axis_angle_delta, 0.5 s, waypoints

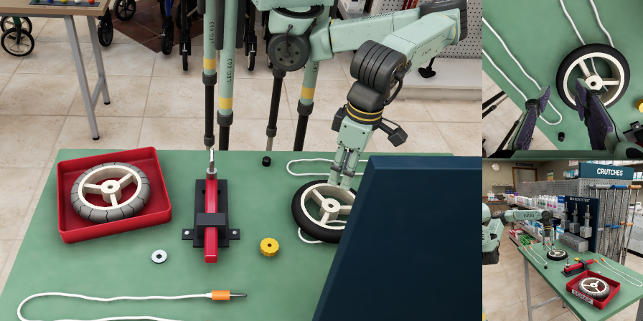R 641 -34 71, 0 0 -100, 70 -72 0, 44. Camera 1174 -445 670, -69 24 -68, 28 96 6

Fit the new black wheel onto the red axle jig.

position: -0.1 0.1 -4.7; rotation: 0.05 0.03 1.00 1.7
